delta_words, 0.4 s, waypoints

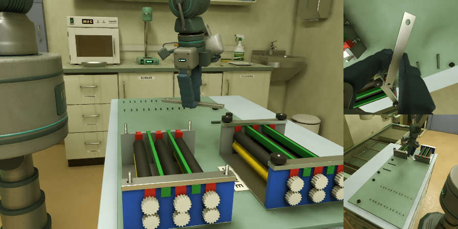R 60 166 692, 8 99 14, 42 -16 89, 19. Base. Camera 296, 0 28 96, 100 -1 0

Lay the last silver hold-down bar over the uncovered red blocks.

R left 75 up 17 near 81 tipnear 1 ccw 30 tipleft 1 close 19 B500500500
